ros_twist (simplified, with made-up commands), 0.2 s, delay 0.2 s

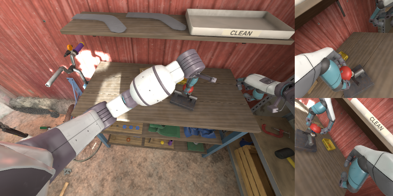R 724 -333 958, 35 -6 -93, 76 60 25, 9, tips 24 37 133, 26 79 136, 8 54 92. L 702 -64 935, -1 0 -100, -98 20 1, 50, tips 21 -22 153, 33 -92 154, 9 -93 154. Base. Camera 186 22 1439, 59 18 -79, 29 -96 0

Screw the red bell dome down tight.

right_twist: {linear: {x: 0.000, y: 0.000, z: 0.000}, angular: {x: 0.00, y: 0.00, z: 0.00}}
right_gripper: {position: 0.009}
right_thumb: {thumb_x: 0.000, thumb_y: 0.000, thumb_z: 0.000}
right_index: {index_x: 0.000, index_y: 0.000, index_z: 0.000}
right_middle: {middle_x: 0.000, middle_y: 0.000, middle_z: 0.000}
left_twist: {linear: {x: 0.000, y: 0.000, z: -0.017}, angular: {x: 0.00, y: 0.00, z: 0.00}}
left_gripper: {position: 0.035}
left_thumb: {thumb_x: 0.000, thumb_y: 0.000, thumb_z: 0.000}
left_index: {index_x: 0.000, index_y: 0.000, index_z: 0.000}
left_middle: {middle_x: 0.000, middle_y: 0.000, middle_z: 0.000}
cmd_vel: {linear: {x: 0.000, y: 0.000}, angular: {z: 0.00}}
